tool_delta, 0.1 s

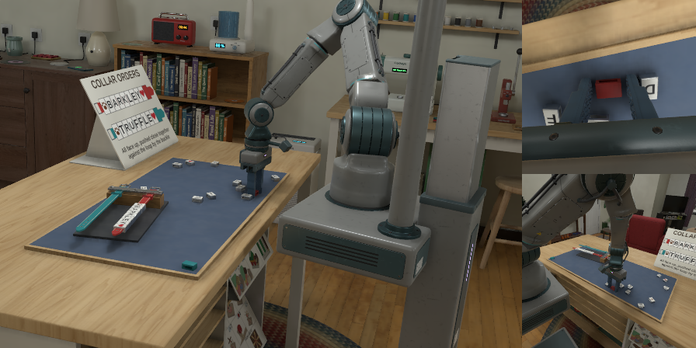R 19 578 1793, 1 100 0, -39 0 -92, 38. Camera 601, 2 28 96, 100 -6 0

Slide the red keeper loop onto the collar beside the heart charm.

R500499502500500500482
